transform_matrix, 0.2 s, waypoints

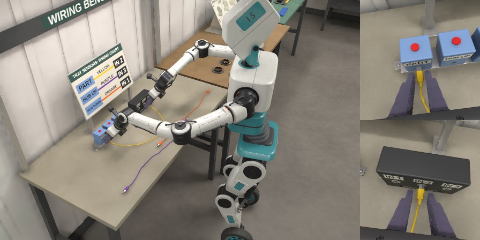R 622 -20 914, 50 -12 -86, -23 -97 0, 30. L 711 333 914, 54 -13 -83, -24 -97 0, 21. Base. Camera -19 1506 2106, 22 -75 -62, -96 -28 0
right matrix: 0.835 -0.234 0.499 0.622 -0.200 -0.972 -0.122 -0.020 0.513 0.002 -0.858 0.914; gripper: 0.030
left matrix: 0.811 -0.235 0.536 0.711 -0.196 -0.972 -0.130 0.333 0.552 0.000 -0.834 0.914; gripper: 0.021
base: 0.000 0.000 0.000

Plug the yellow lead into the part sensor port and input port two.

right matrix: 0.833 -0.249 0.494 0.622 -0.215 -0.968 -0.127 -0.020 0.510 0.000 -0.860 0.914
left matrix: 0.815 -0.221 0.535 0.710 -0.187 -0.975 -0.118 0.333 0.548 -0.004 -0.836 0.915; gripper: 0.030
